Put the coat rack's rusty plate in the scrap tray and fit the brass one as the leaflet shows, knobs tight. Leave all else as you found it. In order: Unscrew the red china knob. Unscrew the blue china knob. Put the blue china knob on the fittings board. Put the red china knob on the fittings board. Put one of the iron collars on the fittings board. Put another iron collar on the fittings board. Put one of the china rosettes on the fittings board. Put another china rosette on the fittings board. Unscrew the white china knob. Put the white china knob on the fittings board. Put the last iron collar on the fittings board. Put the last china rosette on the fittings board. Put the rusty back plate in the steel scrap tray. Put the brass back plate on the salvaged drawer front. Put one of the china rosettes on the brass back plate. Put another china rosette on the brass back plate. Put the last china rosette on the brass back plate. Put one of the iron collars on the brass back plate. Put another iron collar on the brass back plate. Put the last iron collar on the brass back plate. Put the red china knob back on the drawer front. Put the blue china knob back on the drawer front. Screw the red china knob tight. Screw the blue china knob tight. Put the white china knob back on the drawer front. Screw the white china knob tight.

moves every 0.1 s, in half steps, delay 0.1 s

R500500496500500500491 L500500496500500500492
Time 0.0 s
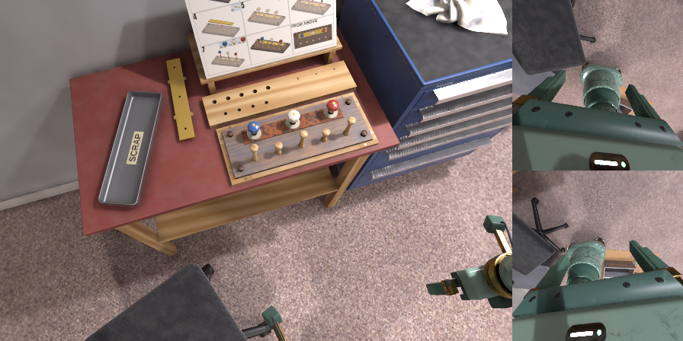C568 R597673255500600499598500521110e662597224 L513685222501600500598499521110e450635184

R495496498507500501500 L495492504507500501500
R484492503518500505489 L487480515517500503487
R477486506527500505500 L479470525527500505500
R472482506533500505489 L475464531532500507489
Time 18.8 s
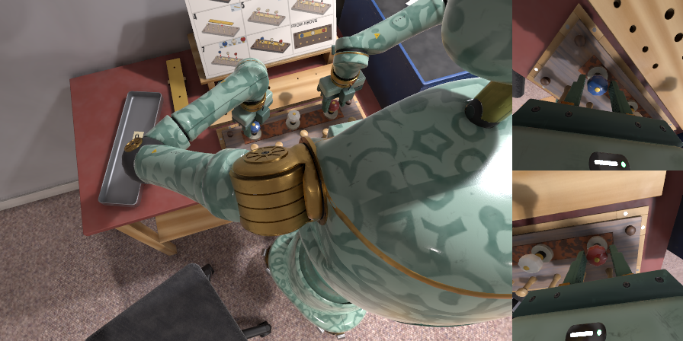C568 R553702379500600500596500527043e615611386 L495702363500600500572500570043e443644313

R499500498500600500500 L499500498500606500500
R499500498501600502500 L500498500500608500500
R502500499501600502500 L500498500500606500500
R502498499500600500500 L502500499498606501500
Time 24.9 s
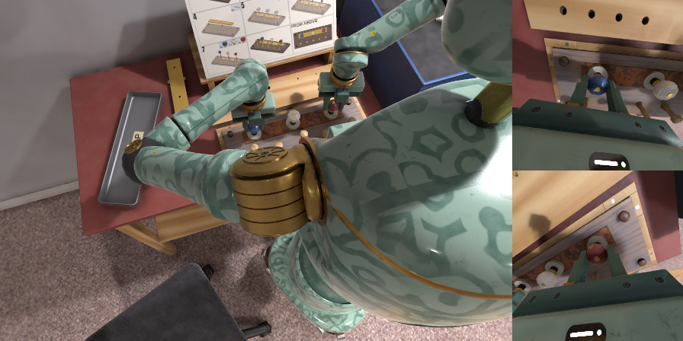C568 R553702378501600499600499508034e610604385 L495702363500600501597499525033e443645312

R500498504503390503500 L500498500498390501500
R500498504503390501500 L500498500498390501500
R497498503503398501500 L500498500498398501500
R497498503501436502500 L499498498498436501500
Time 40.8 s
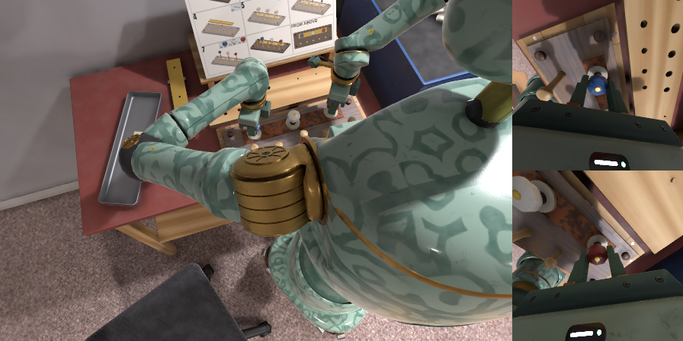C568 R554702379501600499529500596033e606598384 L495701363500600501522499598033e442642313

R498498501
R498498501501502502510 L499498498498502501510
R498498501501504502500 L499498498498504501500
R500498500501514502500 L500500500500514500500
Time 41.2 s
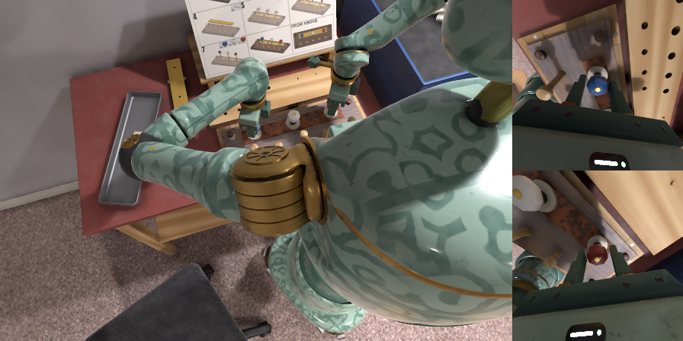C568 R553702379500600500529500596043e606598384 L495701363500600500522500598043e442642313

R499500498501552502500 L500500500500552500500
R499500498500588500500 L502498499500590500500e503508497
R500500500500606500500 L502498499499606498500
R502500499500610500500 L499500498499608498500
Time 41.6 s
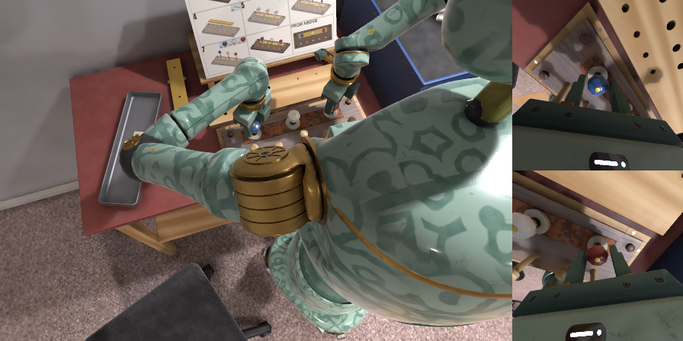C568 R553702379500600500568500573043e607599385 L495701363500600501563500578043e443643313

R502498499498610501500 L500500500500610500500
R502498499499610503500 L500500500500610500500
R499500498501610502500 L502500499500610500500
R500500500500608500500 L499498498500608500500
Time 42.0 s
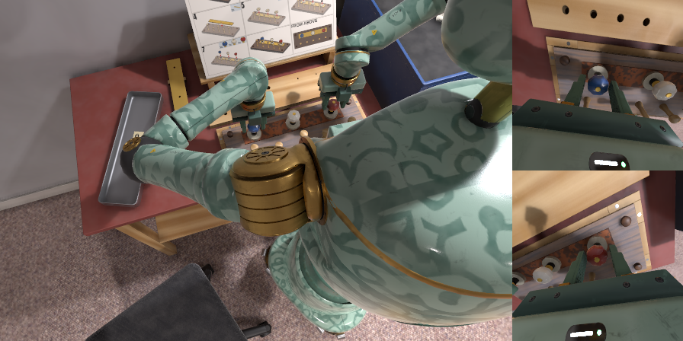C568 R553702379500600500600500499043e610603385 L495701363500600500600500507043e443644312

R500500500498608501500 L499498498500608500500e505508497
R500500500498608501500 L500498500500610500500
R502500499500610500500 L502500499500610500500
R501498497500610500500 L500500500500610500500
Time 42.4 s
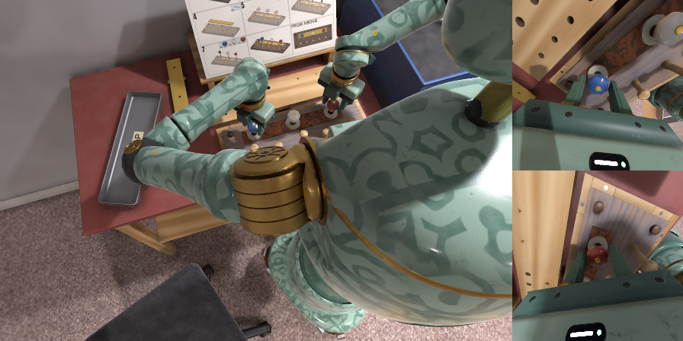C568 R553702379500600499568499427043e613607386 L495701363500600500573500432043e443645312

R499498498500610500500 L500500500498610501500
R500500500500608500500 L502500499500608500500
R502500499500608500500 L502498499499608498500e503508497
R502500499501610502500 L499498498500610500500
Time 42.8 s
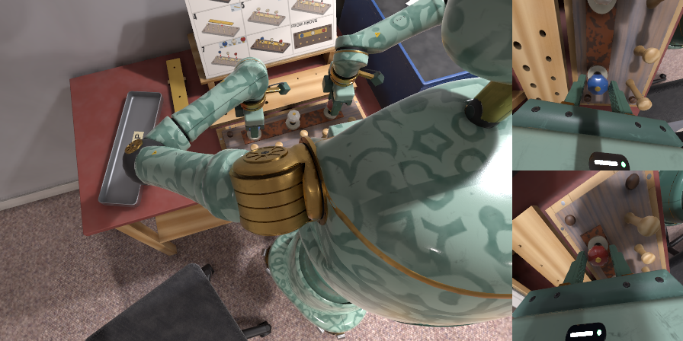C568 R553702379500600499503499400043e616612386 L495701363500600500511500401043e443645312

R500500500501610502500 L500500500500608500500
R499500498500608500500 L500500500500608500500
R499500498500608500500 L500500500500610500500
R502500499500608500500 L499500498500610500500
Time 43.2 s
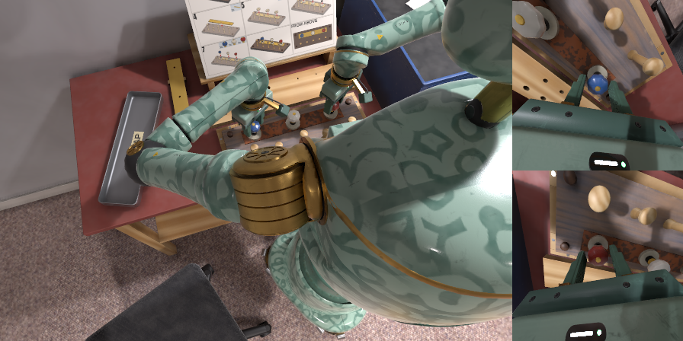C568 R553702379500600500422500437043e619618385 L495701363500600500427500431043e444646312

R502500499500610500500 L501498497499608498500e505508496
R500500500500610500500 L502498499499608498500
R500500500500610500500 L500500500500610500500
R502500499500608500500 L500500500500610500500
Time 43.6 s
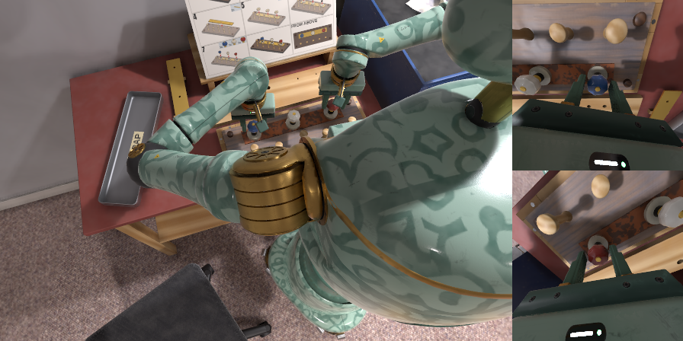C568 R553702379500600500400500504043e622625383 L495701363500600500400500496043e445647311

R502498499500608500500 L500500500499608498500
R499498498501608502500 L500498500499608498500
R499500498501610502500 L499498498500610500500
R501500497500602500500 L501500497500602500500e504508494
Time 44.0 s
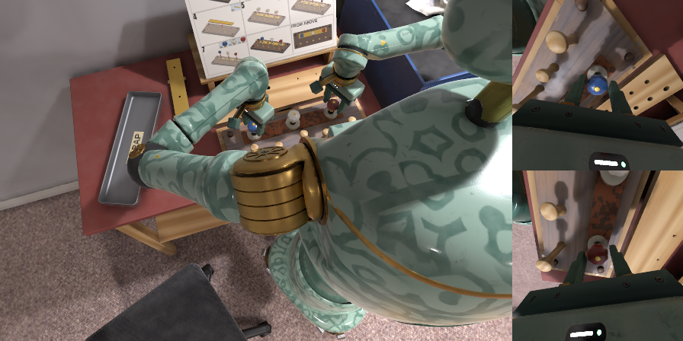C568 R553701379500600500442500582043e624632381 L495701363500600500436500577043e445647311

R502500499500564500500 L502500499500564500500
hold
R500500500500502500500
R500500500500500500460 L499500498500500500460
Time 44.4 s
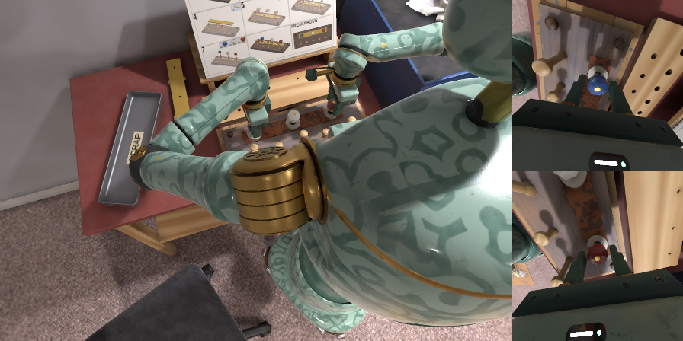C568 R553702379500600500478500598043e625636379 L495701363499600500470500595043e445648311

R500500500500500500460 L499498498500500500460
R499500498500498500460 L500498500500500500462
hold
hold
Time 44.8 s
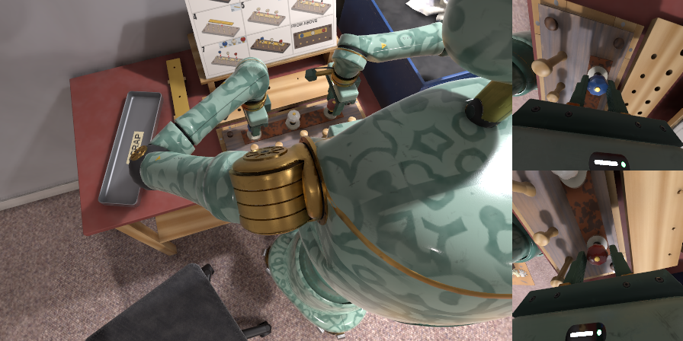C568 R553702379500600500477500597034e625636379 L495701363499600500470500595033e445648310

R502498499500500500490
R502498499500494500490 L500498500500492500500
R500498500500458500490 L500498500500458500500
R500498500500418500500 L500498500500420500500
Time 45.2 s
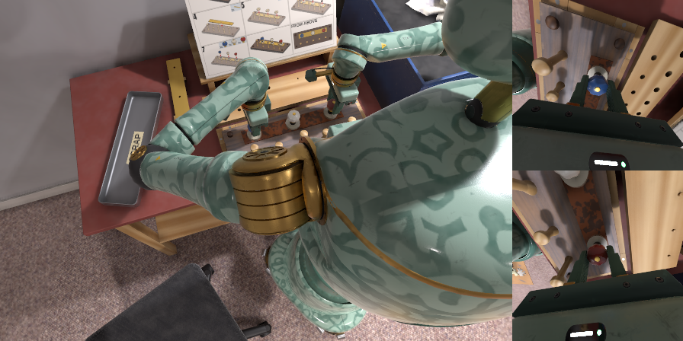C568 R553702379500600500472500596033e625636379 L495701363499600500464500593033e445648311

R500498500500400500500 L500498500500402500500
R501498497500398500500 L500498500501400502500
R501498497502398499500 L500498500501400502500e499500498
R501498497502398499500 L500498500501400502500
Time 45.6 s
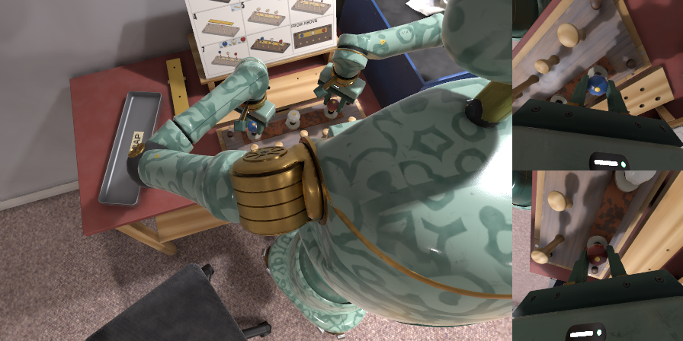C568 R553702379500600500415500553033e624630382 L495701363500600499412500547033e445647311

R501498497502398499500 L500498500501400502500
R501498497502398499500 L498498501501400502500
R503498497502398499500 L498498501501398502500
R503498497502398499500 L498498501501398502500
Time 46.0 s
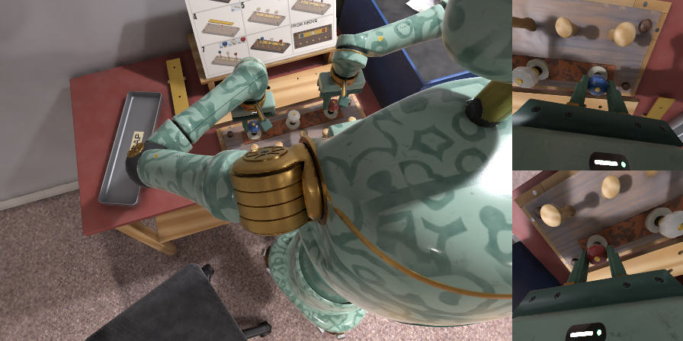C568 R553702380500600500402500479033e621624384 L495701363501600499403501474033e444647311

R503498497502398499500 L497498499500400504500e499500503
R504498498502398499500 L497498499500400504500
R504498498502396499500 L497498499499400503500
R504498498502398499500 L497498499499400503500
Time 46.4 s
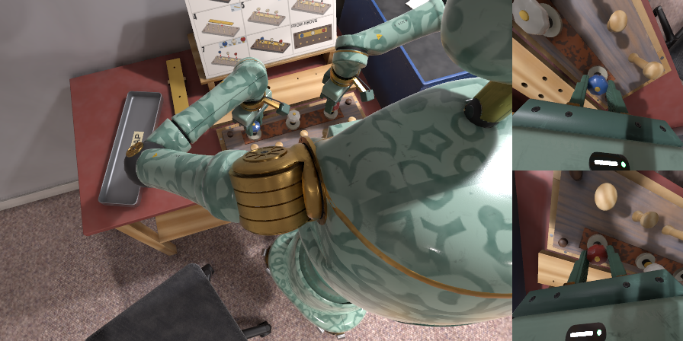C568 R553702379499600500444499417033e619618385 L495701363501600500447501415033e444646311

R506498499502398499500 L497498499499398503500
R504498500502398499500 L497498499499398503500
R504498500502398499500 L497498499497400503500e502500504
R505498502504398498500 L497498499497400503500
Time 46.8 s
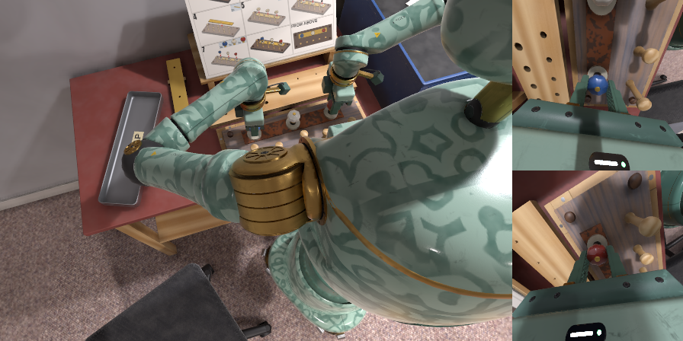C568 R553702379499600499517499401033e616612385 L495701363501600501520501402033e443645311

R505498502504398498500 L497498499497400503500
R505498502504398498500 L497498499496400502500
R503498503504398500500 L497498499498398501500
R503498503504398500500 L497498497498398501500
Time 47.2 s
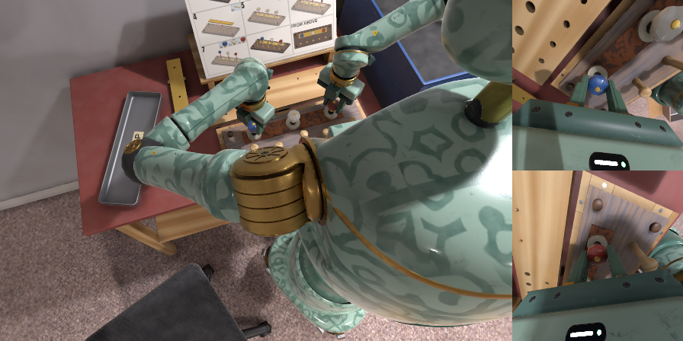C568 R553702379500600498581499441033e613607386 L495701363501600501581500442033e443645312

R502498504504398500500 L497498499498400501500
R502498504504404500500 L499498498498408501500e501500502
R502496504503440501500 L499496498498442501500
R502494504503478501500 L499496498500478500500
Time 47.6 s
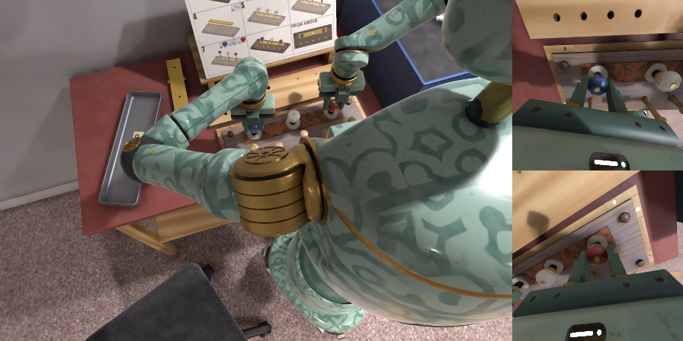C568 R553702379501600499600499508033e610603385 L495701363500600500600500507033e443644313

hold
R500496504
hold
hold
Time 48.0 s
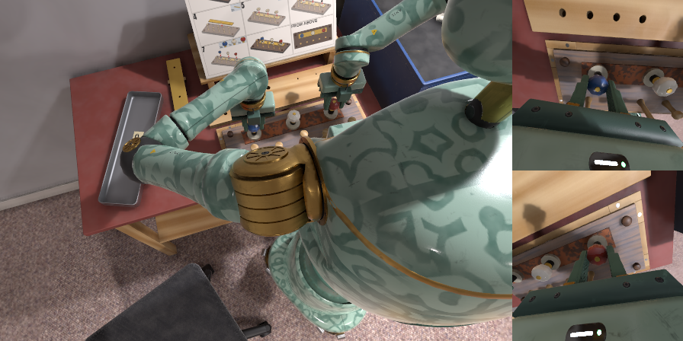C568 R553701379500600499599500512033e610602385 L495700363501600501599499511033e443644312

R500484504 L499484498
R501470506 L496472502
R505472515 L488474508
R513484527 L475486518
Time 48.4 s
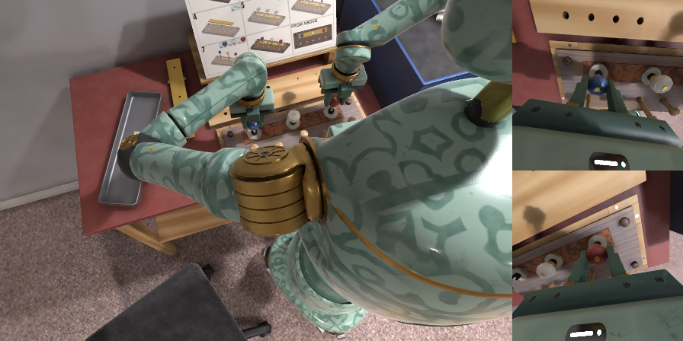C568 R553697380500600500599500512033e611600385 L494697363500600501599499511033e442642313

R521492550 L456494533
R526498572 L439498545
R532500584 L429498552
R535498590 L425498557
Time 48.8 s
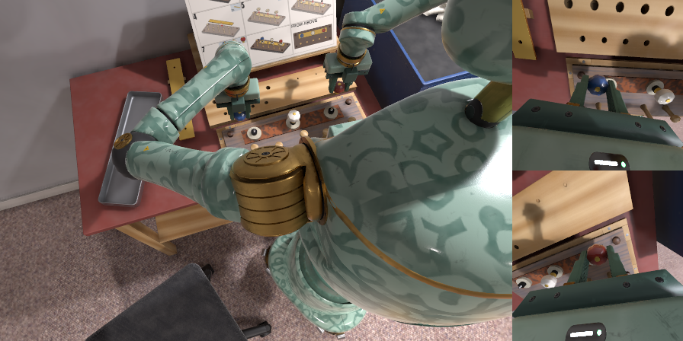C568 R557696390500600500599500512033e615599386 L486696370501600500599499511033e441639313

R535498590 L425496557
R532500584 L428498553
R526504567 L442504542
R520510548 L459512530
